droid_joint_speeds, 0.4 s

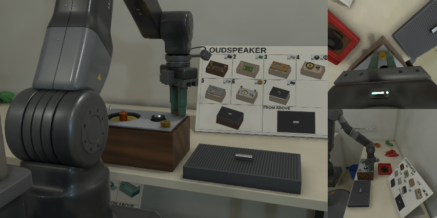R joints -2 34 92 0 54 39, 521 -52 121, 0 0 -100, -61 -79 0, 22. Torso joints 411. Base. Camera -392 -328 381, 91 32 -26, 32 -95 -1

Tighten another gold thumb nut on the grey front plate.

[0.00, 0.00, 0.00, 0.00, 0.00, 1.45, 0.67, 0.000, 0.000, 0.000, 0.000]
